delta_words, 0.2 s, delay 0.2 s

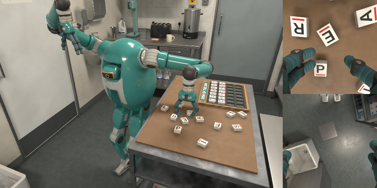R -393 292 1091, 0 100 0, 78 0 -62, 126, tips 0 -75 146, 12 74 147, -12 74 147. L 218 594 882, -1 100 0, 93 1 -37, 47, tips 0 33 145, 12 -32 147, -12 -32 146. Base. Camera 679, -1 47 88, 100 2 0

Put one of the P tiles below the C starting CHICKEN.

R right 0 tipaway 0 L left 38 down 20 near 40 tipaway 0 open 1t500500500i500501500m500501500 B500500500
